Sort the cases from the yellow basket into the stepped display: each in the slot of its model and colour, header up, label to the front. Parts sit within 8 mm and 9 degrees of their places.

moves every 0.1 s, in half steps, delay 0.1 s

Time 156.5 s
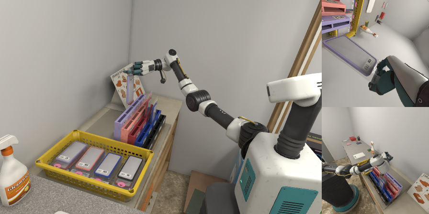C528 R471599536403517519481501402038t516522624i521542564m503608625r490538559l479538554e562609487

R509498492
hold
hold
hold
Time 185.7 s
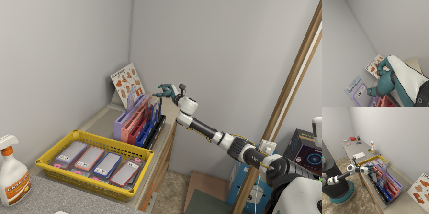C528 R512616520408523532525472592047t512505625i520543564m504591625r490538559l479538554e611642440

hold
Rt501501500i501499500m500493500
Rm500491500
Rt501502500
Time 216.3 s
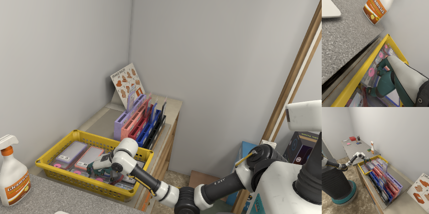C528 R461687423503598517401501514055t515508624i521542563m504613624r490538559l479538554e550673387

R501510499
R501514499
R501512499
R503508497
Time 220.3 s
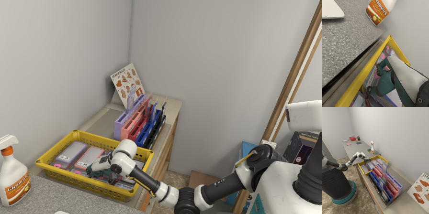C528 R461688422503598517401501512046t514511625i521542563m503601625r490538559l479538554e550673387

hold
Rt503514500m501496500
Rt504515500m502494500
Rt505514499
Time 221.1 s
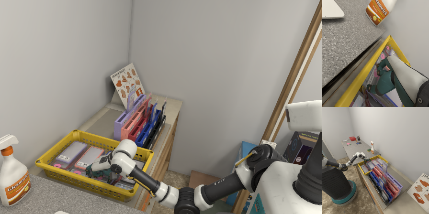C528 R461688422503598517401501512044t518514625i521542563m505604624r490538559l479538554e550673387

hold
hold
Rt499513499m498498502
Rt498514499m497496503
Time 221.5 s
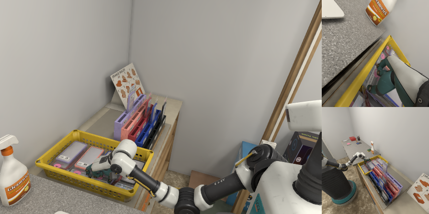C528 R461688422503598517401501512044t515514625i521542563m505604624r490538559l479538554e550673387

Rt497514498m496496502
Rt497512498m498492502
Rt497512498m500490501
Rt498511499m502489502
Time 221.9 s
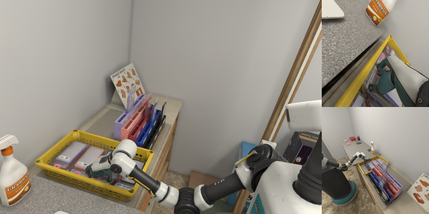C528 R461688422503598517401501512043t513518625i521542563m501609625r490538559l479538554e550673387

hold
hold
hold
R501488499
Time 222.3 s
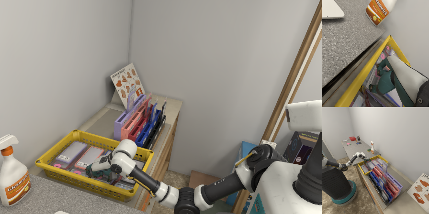C528 R461688422503598517401501512044t512517625i521542563m502609625r490538559l479538554e550673387

R503482500
R503484500
hold
hold
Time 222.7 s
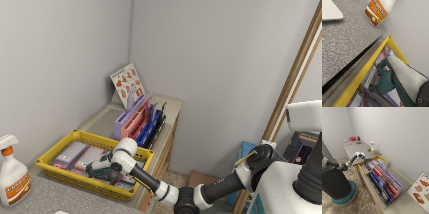C528 R461686423503598517401501512044t512517625i521542563m502609625r490538559l479538554e549673388

R496490496496502496500
R491484492492504491500
R485476489486504491500
R485474486484504491500
R484474479485506495500
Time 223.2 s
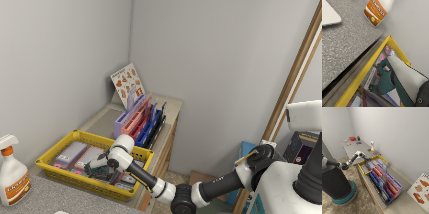C528 R459684421508599512401506514044t512517625i521542563m502609625r490538559l479538554e545669389

R485482471492506500500
R489496470500504500500
R494506478507502499500
R499508487507500499500
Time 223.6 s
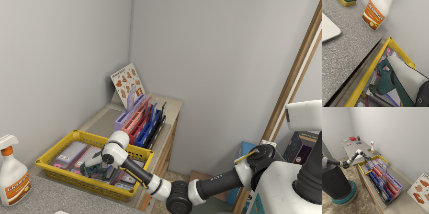C528 R456682417511599505402510517044t512517625i521542563m502609625r490538559l479538554e541666387

hold
hold
hold
R502496496
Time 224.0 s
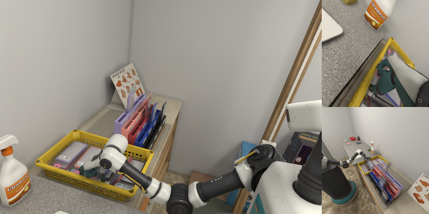C528 R456683416511599508402510517044t512517625i521542563m502609625r490538559l479538554e541666385

R500496492
R499498490501500501500
R500504494502502509500
R502508496504502513500
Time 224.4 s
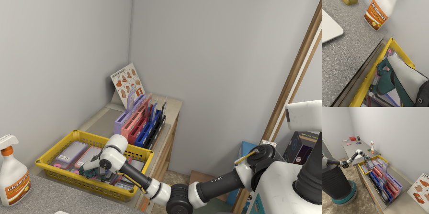C528 R455683415511599508402509517044t512517625i521542563m502609625r490538559l479538554e541666384

R504508496504502513500
R502506496504502513500
R502506496502502511500
R502506496501502507500
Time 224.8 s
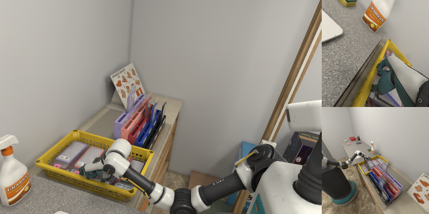C528 R455684415502599510402500519041t510519625i521542563m502608625r490538559l479538554e545670382

hold
R500502494
hold
hold
R502498496499500501500t508508500
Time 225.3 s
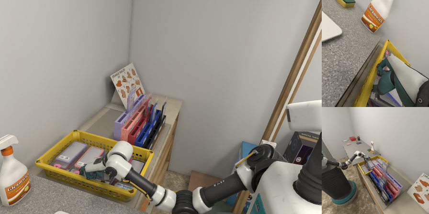C528 R455685415499599511402497520041t509519624i521542563m502608625r490538559l479538554e546671382

R503496497496498501500t511508500
R503488500491498502500
R504478502487498504500t509508500
R505466506480498505500t504509499m501490502
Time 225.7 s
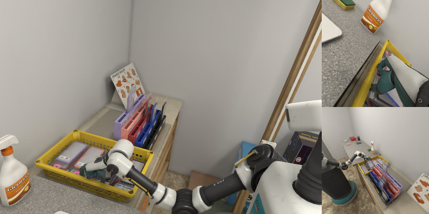C528 R455684415498600507402497518040t517519625i521542563m502607625r490538559l479538554e547671383

R508456509474498507500t499509499m501492502
R508450515470500508500
R507448520468500510500
R507446523465500509500
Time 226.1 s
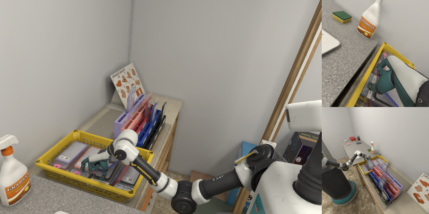C528 R456676417493599489402495518040t518520625i521542563m502608625r490538559l479538554e547670393

R510444526463500509500
R510442529461500511500
R511440533460500512500
R512442535460500512500
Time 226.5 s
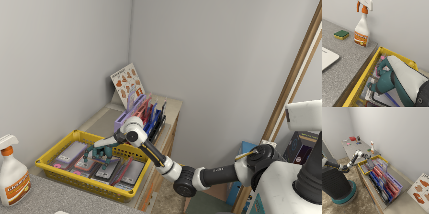C528 R457665422486592464402493520040t517520625i521542563m502608625r490538559l479538554e550667409

R514444536461500511500
R512448532465500509500
R511452530468500507500
R510460526474498507500
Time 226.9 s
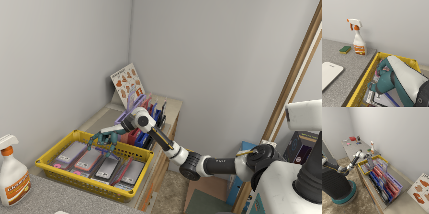C528 R459654429480579442403492522040t517520625i521542563m502608625r490538559l479538554e557660426

R509464525477500507500
R507468520481500506500
R508468517483500505500
R508462517484500503500
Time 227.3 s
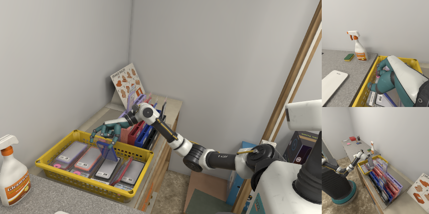C528 R461647433477568430403491523040t517520625i521542563m502608625r490538559l479538554e562655434

R507450520483502505500
R510436526484506506500
R513424529483512508500
R514412533484520506500
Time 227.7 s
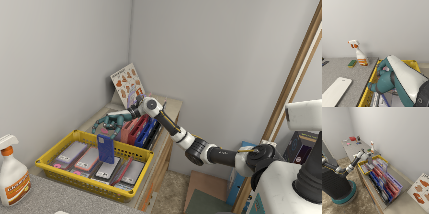C528 R462637438473558423404491527040t517520625i521542563m502608625r490538559l479538554e564650439

R515406535486526505500
R515410535488532505500
R515418532491538505500
R517426531496540504500
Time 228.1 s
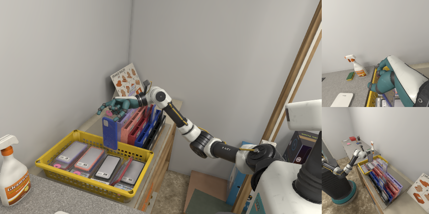C528 R464619446456550425411491546040t517520625i521542563m502608625r490538559l479538554e569644446

R518430527497540503500
R520436525497542503500
R520442525497542505500
R521444524497540505500
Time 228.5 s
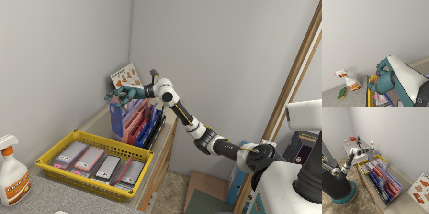C528 R467606453435547440429490569040t517520625i521542563m502608625r490538559l479538554e574642449

R524446524497540505500
R527446524497540505500
R528452523498540507500
R530452522498540507500
